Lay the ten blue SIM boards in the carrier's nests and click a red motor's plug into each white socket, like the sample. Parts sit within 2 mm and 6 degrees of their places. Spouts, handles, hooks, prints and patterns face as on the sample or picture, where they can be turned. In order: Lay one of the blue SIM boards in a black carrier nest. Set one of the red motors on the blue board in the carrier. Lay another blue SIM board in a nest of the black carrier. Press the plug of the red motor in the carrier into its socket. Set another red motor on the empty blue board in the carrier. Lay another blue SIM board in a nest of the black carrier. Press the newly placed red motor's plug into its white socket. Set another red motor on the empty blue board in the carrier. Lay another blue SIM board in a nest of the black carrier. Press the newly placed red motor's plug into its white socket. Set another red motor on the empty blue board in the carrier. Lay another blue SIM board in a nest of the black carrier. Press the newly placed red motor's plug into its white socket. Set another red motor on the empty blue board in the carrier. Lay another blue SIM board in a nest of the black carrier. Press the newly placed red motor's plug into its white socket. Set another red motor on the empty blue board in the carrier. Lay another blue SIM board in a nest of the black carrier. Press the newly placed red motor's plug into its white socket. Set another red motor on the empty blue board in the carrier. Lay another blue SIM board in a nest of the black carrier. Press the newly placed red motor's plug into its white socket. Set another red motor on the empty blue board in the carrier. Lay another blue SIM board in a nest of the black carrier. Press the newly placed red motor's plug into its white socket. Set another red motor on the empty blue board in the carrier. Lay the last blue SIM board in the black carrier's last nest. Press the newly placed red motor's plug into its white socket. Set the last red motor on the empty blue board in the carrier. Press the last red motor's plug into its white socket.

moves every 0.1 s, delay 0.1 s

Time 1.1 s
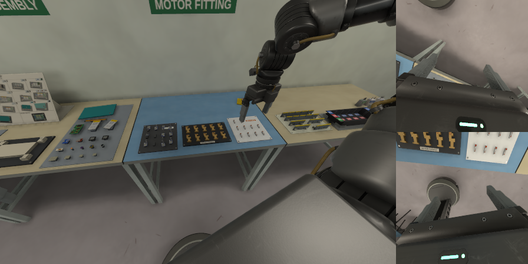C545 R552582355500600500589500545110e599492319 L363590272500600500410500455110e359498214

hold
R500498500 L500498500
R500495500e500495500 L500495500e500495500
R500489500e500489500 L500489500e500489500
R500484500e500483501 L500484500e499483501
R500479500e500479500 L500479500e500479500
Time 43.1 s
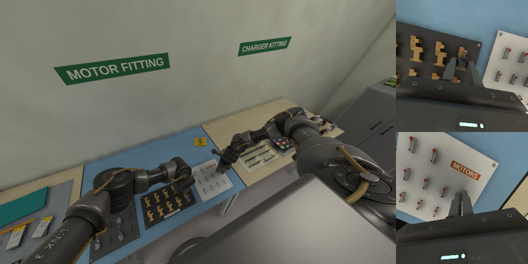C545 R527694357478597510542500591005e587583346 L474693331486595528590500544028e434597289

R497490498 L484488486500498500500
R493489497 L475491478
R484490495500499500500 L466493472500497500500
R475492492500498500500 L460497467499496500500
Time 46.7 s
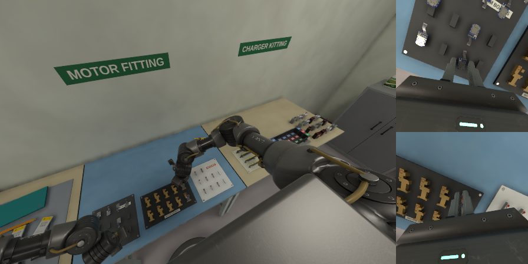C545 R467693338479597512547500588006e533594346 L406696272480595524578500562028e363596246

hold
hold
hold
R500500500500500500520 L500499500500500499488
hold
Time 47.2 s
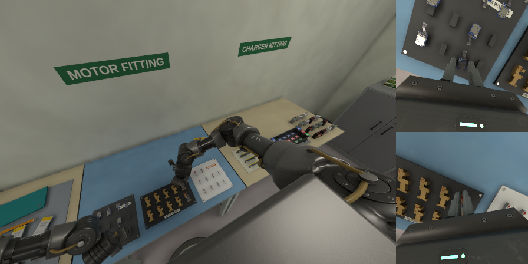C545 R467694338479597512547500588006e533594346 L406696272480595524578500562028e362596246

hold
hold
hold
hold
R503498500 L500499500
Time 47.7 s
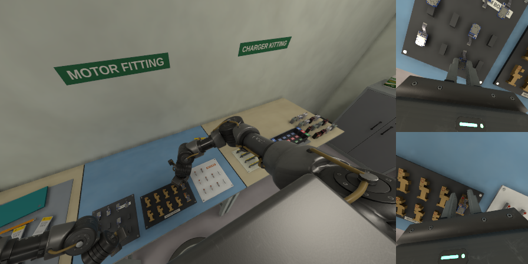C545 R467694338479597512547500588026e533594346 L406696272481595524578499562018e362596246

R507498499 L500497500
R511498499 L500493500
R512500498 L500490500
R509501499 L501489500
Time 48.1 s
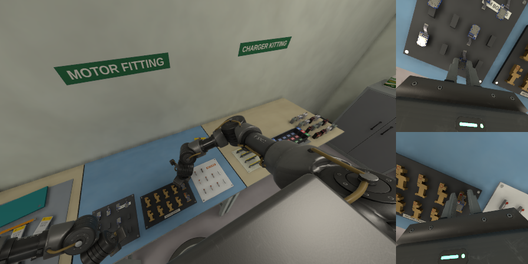C545 R470693337479597512547499588026e537594347 L406693272481595524578499562018e362595246

R504503499 L501490500
R501507501 L500493500
R500511500 L500496500
R500511500
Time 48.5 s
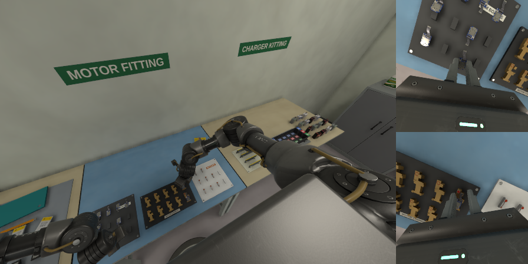C544 R471694338478597512547500588026e537595347 L406690272481595525578499562018e361594247

hold
hold
hold
hold
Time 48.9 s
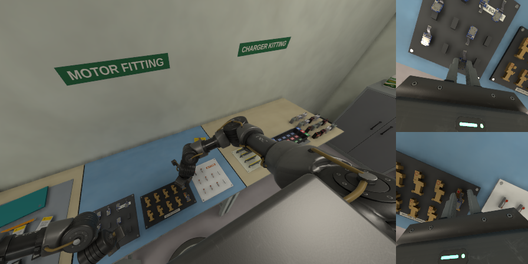C544 R471694338478597511547500588026e537595348 L406690273481595524578499562018e361594248

L499500502
L498501502
hold
hold
hold
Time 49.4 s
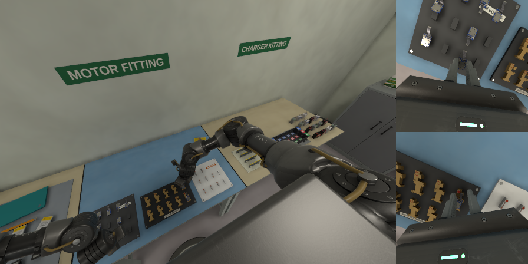C544 R471694338478597511547500588026e537595348 L405690273481595524578499562018e361594248

R500501500 L505498505
R501493500e499493503 L512497509500501500500
R504488501 L523497515500502500500
R511487501500499500500 L531497518500503501500
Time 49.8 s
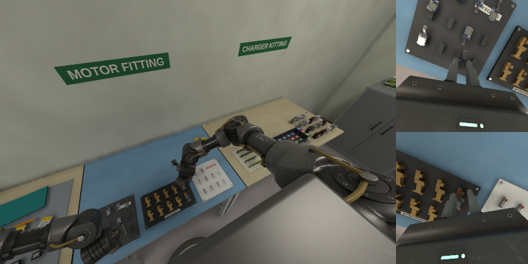C545 R472692337479597512547500588026e538593348 L410690275482595525579499561018e366595252

R522491499 L541498522500504501500
R531493500500499500500 L546498525500504500500e546509542
R538496501500499500500 L548500527500504500500e549501546
R542498501500498500500 L548500528500504500500e552495546
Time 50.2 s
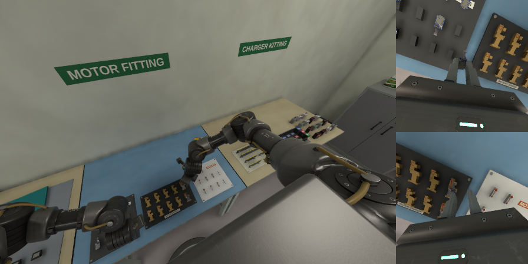C545 R483689337479597511546500589026e548590350 L427689285483595526582500557018e382598269

R544499501500498500500 L547500528500505500500e550497536
R546500500500498500500 L549500527500505500500e551495533
R545500500500498500500 L548500526500505500500e551492530
R546501500500498500500 L548500527500504500500e550493525
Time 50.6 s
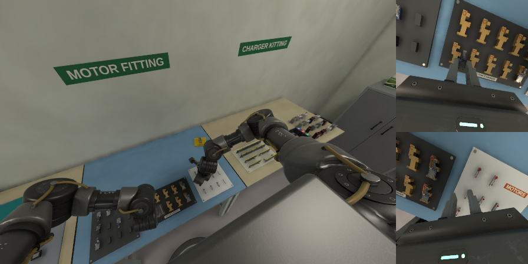C545 R501688338478597511543500590026e566588350 L446689296484595527586500551018e402595283

R545502501500498500500 L547501527500504500500
R544504500500498500500 L546503526500504500500
R537507499 L540506522500504500500
R530508500500499500500e526496492 L532508518500504500500e529509501
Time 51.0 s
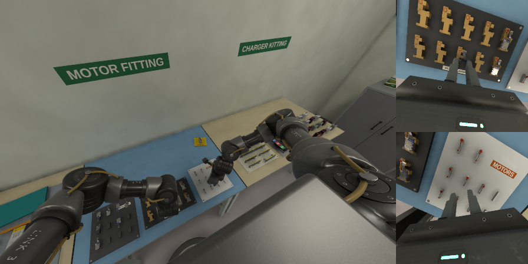C545 R517690338478597510541500591026e583586347 L464690306485595527588500547018e419596288

R520507500 L521507512
R511504501500499500500 L512505507
R504502500
L501501501
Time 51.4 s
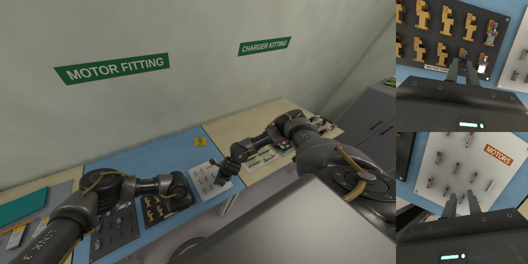C545 R523692338478597510540500592026e588585345 L470692310486595527589501545018e425598288

L500500500
hold
R500500500
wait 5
L500500499
L500500498
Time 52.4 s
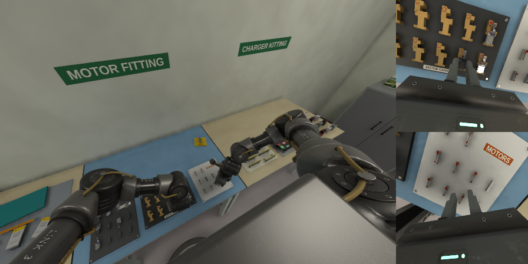C545 R523692338478597510540500592026e588585345 L470692310486595528589500545018e425598288

hold
L500499499
hold
hold
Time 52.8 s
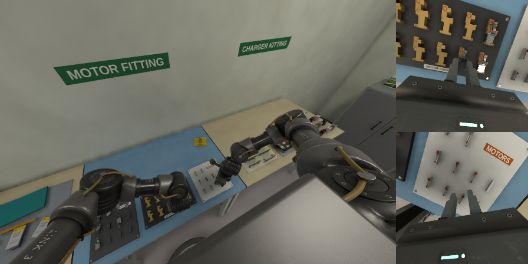C545 R523692338478597510540500592026e588585345 L470692309486595528589500545018e425598288

hold
R500503500500501500490 L501503500
R500506500500503500500 L501506500500499500500
R500507500 L501507499
R500505500 L500506499
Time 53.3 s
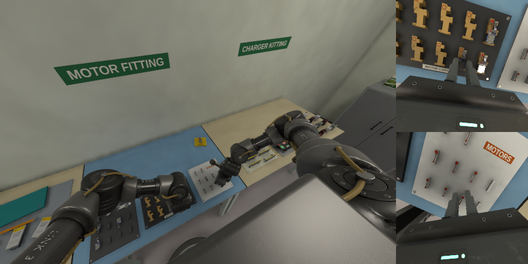C545 R523694338478597510542500591016e587587345 L471694309486595527589500545018e426599287

R500504500 L500505500
hold
hold
hold
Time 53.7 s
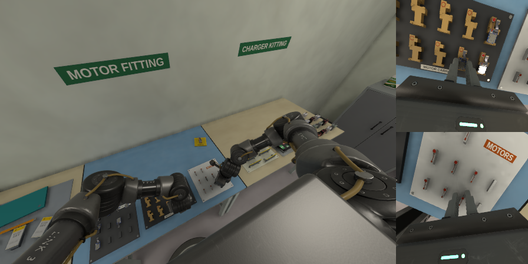C545 R523695338478597510542500591016e587587344 L471695310486595527589500545018e426599287

R500500500500500500491 L499501499500500500510
hold
hold
R500500499500500500497
L500500500
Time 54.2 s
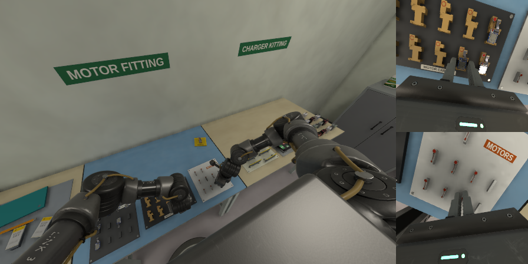C545 R523695338478597510542500591005e587587344 L471695309486595527589500545028e426600287

hold
R500499500500500500507 L500497500
L500493500
R500496500 L498489500500497499500
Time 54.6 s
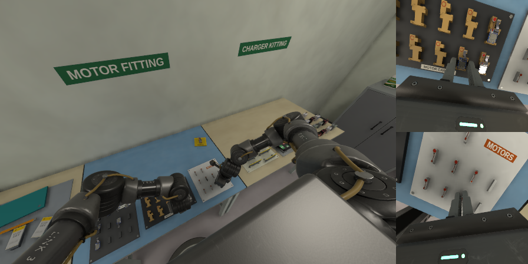C545 R523695338478597510542500591006e587587344 L470694309486595528589500545028e426599287

R500492500 L494487498500492497500
R498489499 L486488496499485494500
R493489498 L478490493499476491500
R487490496 L470494491498466489500e464493496
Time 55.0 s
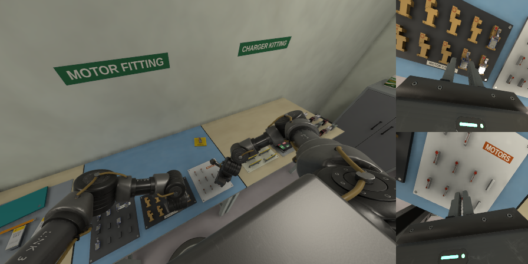C545 R522691338478597510542500591006e587586345 L466690308488596524578495562028e418598287

R479491493500501500500 L465497490497460488500e460494492
R474494490 L462498490496456488500e457495488
R469497488500501499500 L462499488495455488500e456496485
R467499488500501499500 L463500488495455490500e459496484
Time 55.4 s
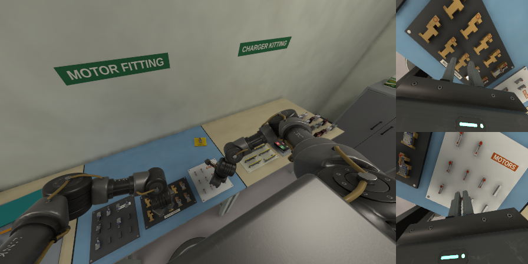C545 R513689334478597510543500590006e579587348 L452689304493599514530489595028e402596282

R466499488500501500500 L462500489494455491500e461500480
R466499488 L462500489494454493500e463503477
R466500487500502500500 L462500489493453494500e466503476
R466500487500502500500 L463501488492454495500e469496480
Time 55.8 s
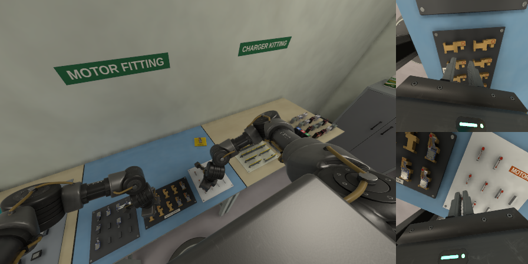C545 R500689329478597511545500589006e564591350 L437688299498600502467497594028e387596274

R466500487 L462500488492454496500e472492483
R466500488500501500500 L463500489491455498500e475494483
R467500488 L463500489490455499500e478494484
R467500487500501500500 L463500489490455501500e480492486
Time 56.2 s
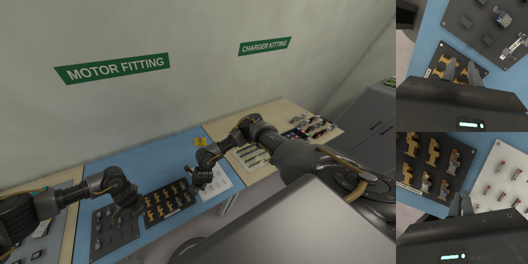C545 R486689324479597511546500589006e549594349 L422689295505599491418509556028e377594267

R466500487500501500500 L462499489489454502500e482493486
R466501487500502500500 L463501488488455503500e486496487
R466502488 L463503488488456504500e489494492
R469505488 L465506490488459505500e492496494
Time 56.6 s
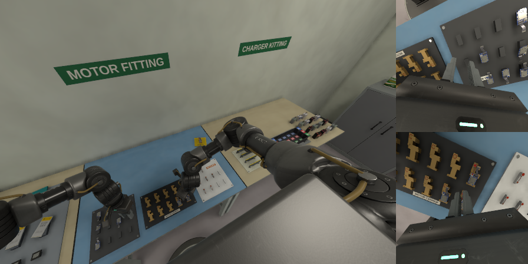C545 R473689319479597511548500588006e534596346 L407689290510597479401510496028e370591262

R474507490500501500500 L470507492490465506500
R481507493 L479507493492474505500
R488505496 L488505495495485503500
R494503498 L494503498497492501500
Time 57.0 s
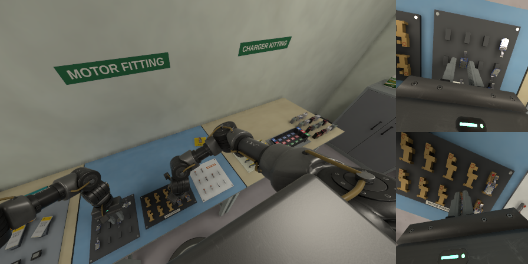C545 R464692316479597512549500587006e526599342 L398692287514595473409501458028e369592260

hold
hold
hold
hold
hold
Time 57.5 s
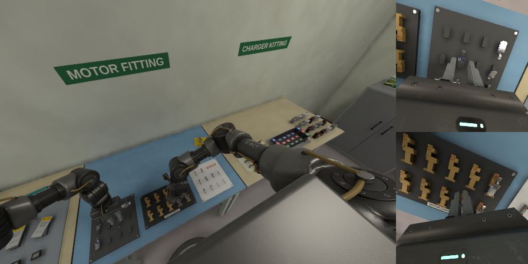C545 R464692316479597512549500587006e525599342 L397692287514595472410500456028e369592260

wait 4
R500500499500492500500 L500503500
R499501498500485500500e501493504 L501506500
R499501498500484500500 L501508500
R499501499500488500500 L501507500
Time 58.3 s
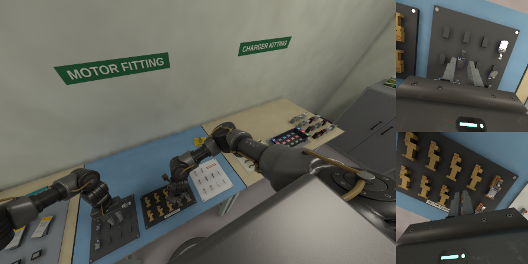C545 R463692316478597509537500593006e525597343 L397694287514595472410500456028e371593260

R500501499 L500505500
R501502500 L500503500
R501502500
R500502500
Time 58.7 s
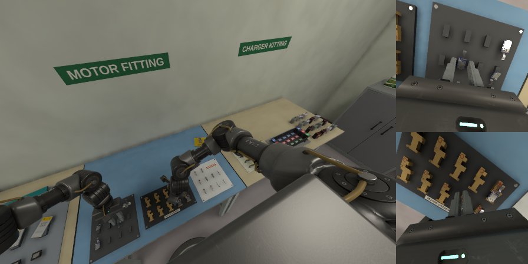C545 R463693315477597507530500595006e526597343 L397696287514595472410500456028e371594261

hold
R500501499
hold
hold
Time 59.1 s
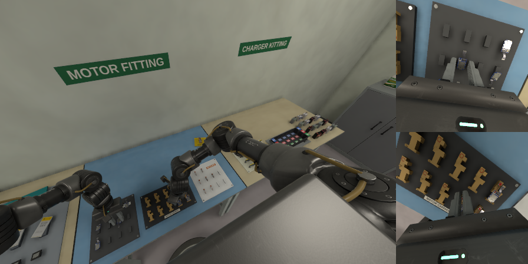C545 R463693315477597507530500595006e526598342 L397696287514595472410500456028e371594260

hold
R500499500500500500520 L500500500500500500488
hold
hold
hold
